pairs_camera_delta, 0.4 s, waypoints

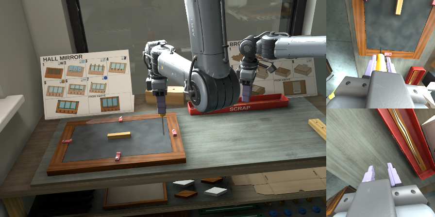R 339 -50 1203, 6 88 47, 40 -45 80, 40. L -4 -1 1062, 7 88 47, 4 -47 88, 27. Base. Camera 671, -6 -88 -47

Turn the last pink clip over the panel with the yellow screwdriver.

R: position x=+0 y=+0 z=+0 | L: position x=+46 y=-14 z=+26 rotation rx=-1.2 ry=-15.2 rz=-8.3 grip=-27 | base forward=+0 left=+0 turn_left=+0.0
